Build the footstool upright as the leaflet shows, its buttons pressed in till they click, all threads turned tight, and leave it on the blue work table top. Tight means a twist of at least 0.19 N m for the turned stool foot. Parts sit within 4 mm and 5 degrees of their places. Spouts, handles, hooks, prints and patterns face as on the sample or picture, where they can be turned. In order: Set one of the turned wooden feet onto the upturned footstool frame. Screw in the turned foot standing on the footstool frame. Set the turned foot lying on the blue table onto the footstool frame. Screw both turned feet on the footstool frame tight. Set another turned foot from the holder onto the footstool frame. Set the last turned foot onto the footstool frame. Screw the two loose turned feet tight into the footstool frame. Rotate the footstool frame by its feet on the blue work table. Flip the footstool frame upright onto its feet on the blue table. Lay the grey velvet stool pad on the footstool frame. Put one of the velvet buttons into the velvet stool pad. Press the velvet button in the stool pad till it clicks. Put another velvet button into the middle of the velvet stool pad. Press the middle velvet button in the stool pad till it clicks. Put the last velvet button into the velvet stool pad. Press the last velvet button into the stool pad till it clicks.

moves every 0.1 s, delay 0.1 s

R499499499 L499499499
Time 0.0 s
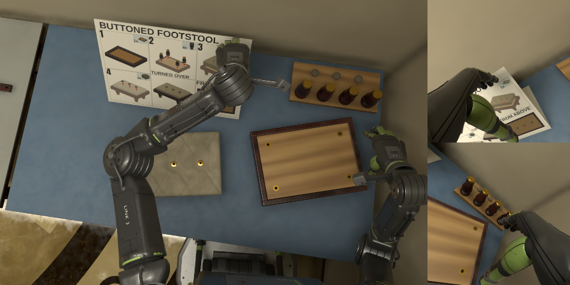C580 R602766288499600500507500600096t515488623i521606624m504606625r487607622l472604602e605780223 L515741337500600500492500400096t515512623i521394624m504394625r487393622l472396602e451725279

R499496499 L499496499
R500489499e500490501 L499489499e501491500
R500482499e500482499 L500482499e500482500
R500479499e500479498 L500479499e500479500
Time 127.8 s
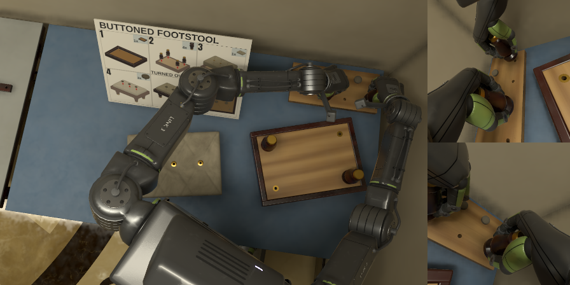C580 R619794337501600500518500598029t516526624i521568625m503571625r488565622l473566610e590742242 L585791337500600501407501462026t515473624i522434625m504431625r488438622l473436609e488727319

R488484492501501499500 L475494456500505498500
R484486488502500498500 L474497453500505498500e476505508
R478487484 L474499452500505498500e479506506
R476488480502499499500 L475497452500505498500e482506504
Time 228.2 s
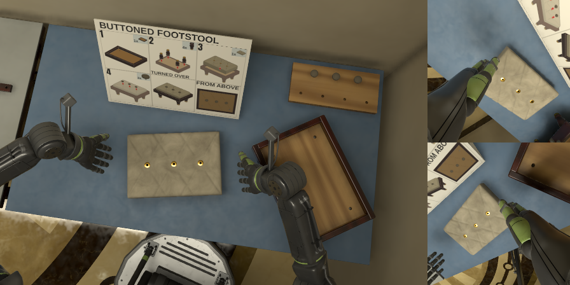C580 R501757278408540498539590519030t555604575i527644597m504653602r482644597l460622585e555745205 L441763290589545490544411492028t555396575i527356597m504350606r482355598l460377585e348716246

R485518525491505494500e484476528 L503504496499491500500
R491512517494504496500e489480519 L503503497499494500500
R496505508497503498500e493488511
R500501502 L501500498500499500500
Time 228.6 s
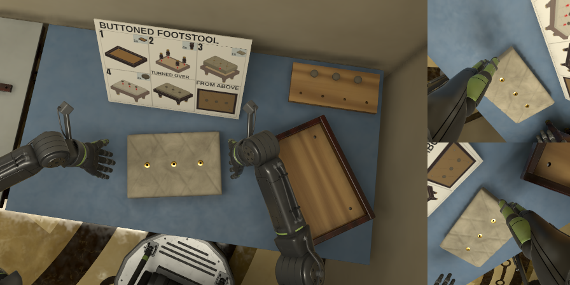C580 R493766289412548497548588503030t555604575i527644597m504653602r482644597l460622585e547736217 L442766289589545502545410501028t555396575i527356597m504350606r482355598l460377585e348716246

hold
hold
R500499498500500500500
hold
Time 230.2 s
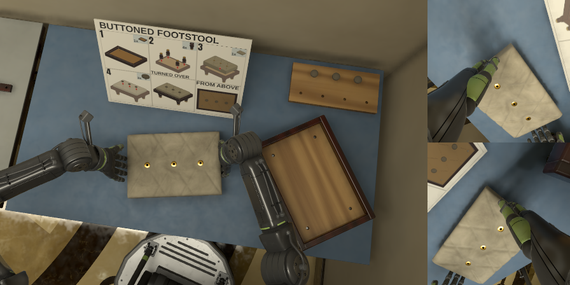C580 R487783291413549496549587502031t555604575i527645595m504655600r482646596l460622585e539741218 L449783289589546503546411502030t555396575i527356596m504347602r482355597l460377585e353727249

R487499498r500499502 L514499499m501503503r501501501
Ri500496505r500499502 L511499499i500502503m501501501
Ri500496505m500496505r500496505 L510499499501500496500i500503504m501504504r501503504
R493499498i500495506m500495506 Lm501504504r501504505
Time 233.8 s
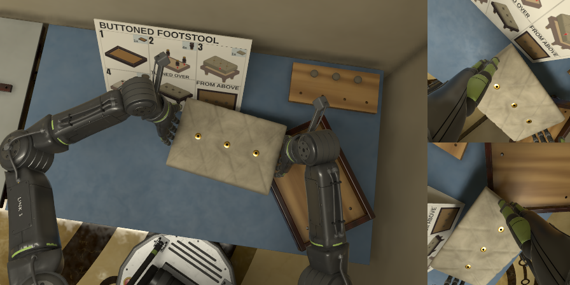C580 R529747292420553526550585482030t555604575i527644596m504653602r482645597l460622585e555718210 L494747303582550472547413485030t555396575i527357597m504347602r482355598l460377585e396721282

B505497424
Ri500489510 B505497426
B505497430
Rm500493507 Li498509510 B505497439
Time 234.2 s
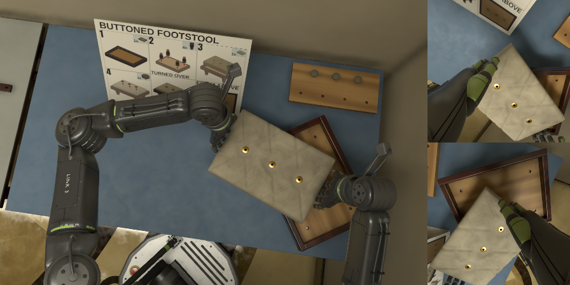C580 R557747273427553544545585472030t555604575i527643597m504653602r482645597l460622585e564718188 L526747292574550455543413475030t555396575i527357597m505347602r482355598l460377585e425721294

Rr500491510 B504498449
Ri499489511 B503498460
Li498508509 B502499472
Rr500492508 B501499486
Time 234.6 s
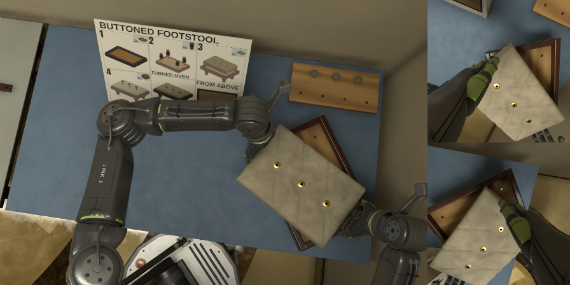C580 R573747259434553554540585465029t555604575i527643596m504653602r482645597l460622585e568718172 L544747282567550445539413469030t555396575i527356597m505347602r482355597l460377585e447721298

Li498509509
hold
Rr500491509
Ri500489511 Li499508508
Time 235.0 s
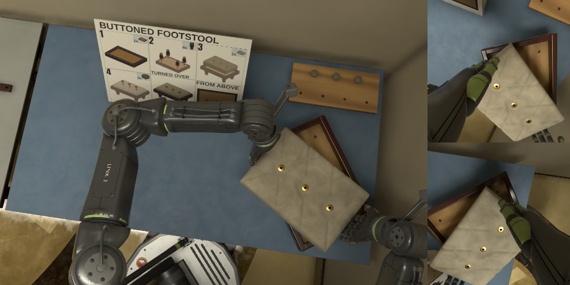C580 R574747258435553554540585465029t555604575i527643597m504653602r482645597l460622585e568718169 L545746281566550444538413468030t555396575i527356597m504347602r482355597l460377585e450721299

hold
hold
Li499509508m500506507
hold
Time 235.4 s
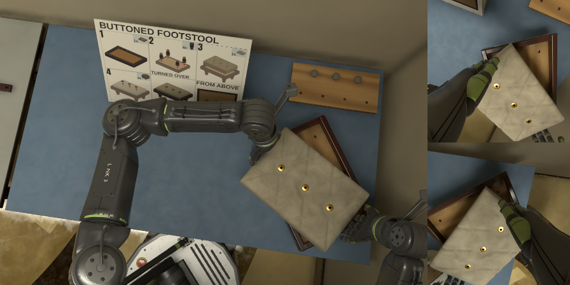C580 R574747258435553554540585465029t555604575i527643597m504653602r482645597l460622585e568718170 L546747281566550444538413468030t555396575i527356597m504346602r482355597l460377585e450721299

hold
R490496505505502504500 L509496492496503495500i498510509m500506506
R491496504505505504500r501491509 L513496494496506495500i498510510m500505506
R491496502505509504500 L516495496496509495500i499511510m501506506
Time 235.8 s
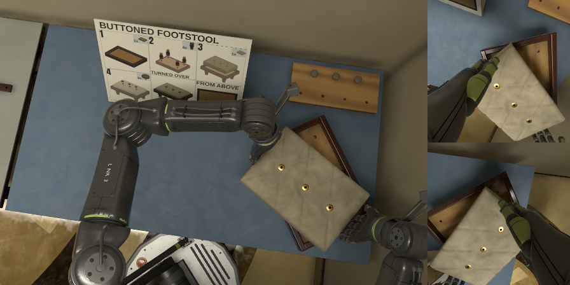C580 R574747258437553556539585464029t555604575i527643597m504653602r482645597l460622585e568719169 L546747281564550442537413467030t555396575i526357596m504346602r482355597l460377585e451721299

R491496501505511504500 L519495497496511495500m501506506
R491496501505512504500r500491509 L521496497496513495500i499511510m501505505
R491495502505513504500m500494506 L522495497496515495500i499510510m500506506
R491494503505514503500 L523495497495515496500r501511510
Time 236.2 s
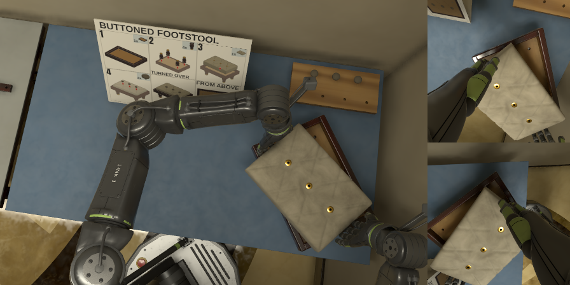C580 R575747256447553566533585458029t555604575i527643597m505653602r483645597l460622585e570722164 L551746284554550432531413462030t555396575i527357596m504346602r482355598l460377585e458721298

R491495503505514503500 L523495496495515496500
R491495504505513503500 L520496494495513496500
R491495505506511503500 L517496491496511496500i499511511
R492495506506508503500i499490510r500490509 L514496491495509496500
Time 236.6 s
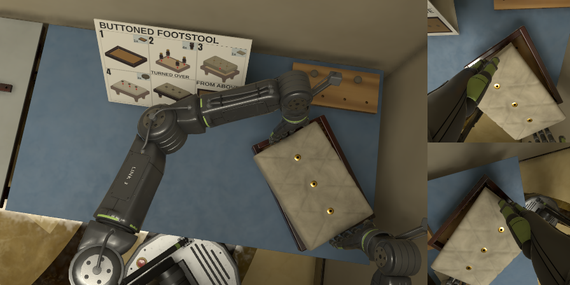C580 R575746255461553575524585452029t555604575i527643597m505653602r483645597l460622585e571725161 L558746287540549423524413457030t555396575i527357596m504347602r482356598l460377585e470718295

R492495506506506503500 L511495489495507496500
R493495507 L508496488i499510511
Rr500489510
hold
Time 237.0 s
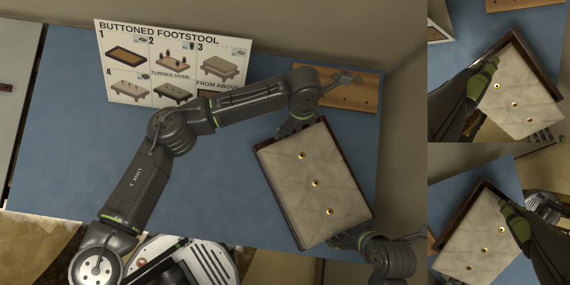C580 R575747255466553578520585451030t555604575i527644597m504653602r483645596l460622585e571726160 L560746288534550420520413455030t555396575i527356597m504347602r482356598l460377585e475716293

Rr500489511 Li499509509
hold
R494496510506500505500 L506496489495502500500m501506507
R494499511507501508500i498489510 L507496492495502503500r501510511
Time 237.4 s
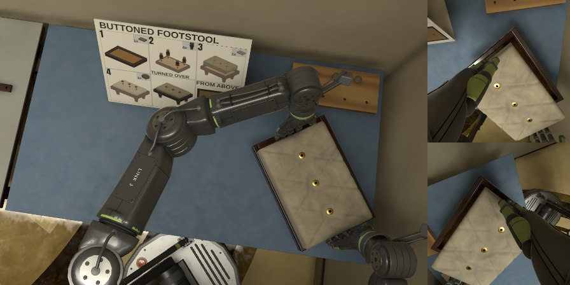C580 R575747255466553578520585451030t555604575i527643597m504653602r483645597l460622585e571726160 L560746288534550420521413455030t555396575i527356597m504347602r482356598l460377585e475716293

R495501512507501509500r500489511 L507497493495501504500i499510510
R494502513506501508500r500489511 L506500492495501503500r501510511
R493504511506501506500r500489511 L505504491495501501500m501506506r501511511
R493506508m500495506 L505508488r501513512
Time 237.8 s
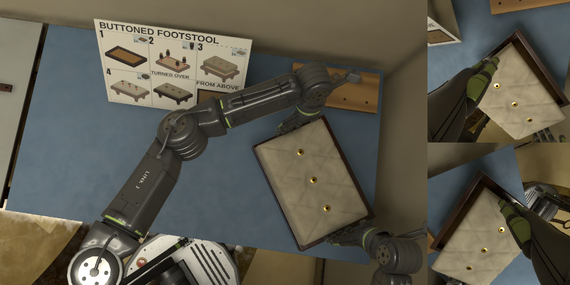C580 R576749257463550578512586451029t555604575i527643597m504653602r482645597l460622585e569727162 L561747290529553420528416454030t555396575i527356596m505346602r482355598l460377585e481713290

R496504506r500489511 L506506486m500506506
R498500506i499489510 L509503485i499510510m500506507r501512511
R500497505 L511500484m500506506r501509509
R501496505i499489511m500495505 L512499484r501510509
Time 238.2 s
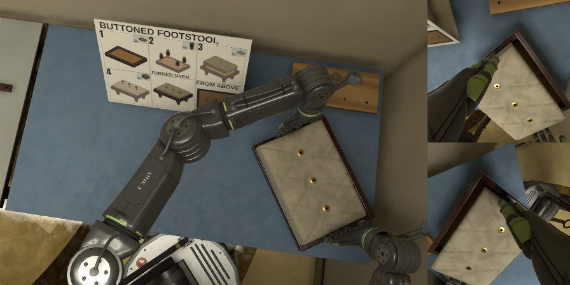C580 R577752256462549578511586451029t555604575i527643597m504653602r482645597l460622585e569729161 L562750290528553420528416454030t555396575i527356597m505347602r483356598l460377585e483714289

R499496505i499490510m500496505 L510499485494500497500
R496497506506500501500 L507501486494500496500
R493498507506500499500i499490510r500489511 L504502486494501495500r501510509
R492498508505500499500m500492508 L502503486494501494500i499511510
